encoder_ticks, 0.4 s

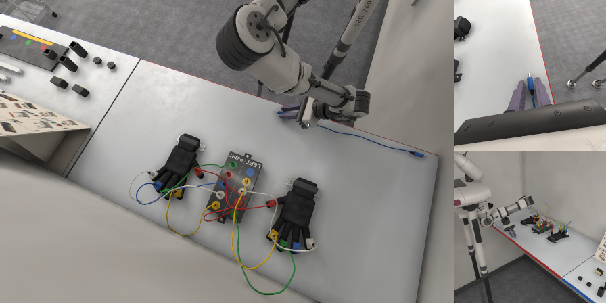R joints 10 103 -123 130 95 -103 18, 501 80 868, 12 -74 -67, -99 -15 0, 20. Torso joints 675. Base. Camera 873 119 1534, -21 -21 -95, -50 86 -7
2159,3223,654,3532,3125,881,2255,20,675,0,0,2048

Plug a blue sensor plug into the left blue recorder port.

2159,3220,650,3530,3120,883,2255,0,675,0,0,2048
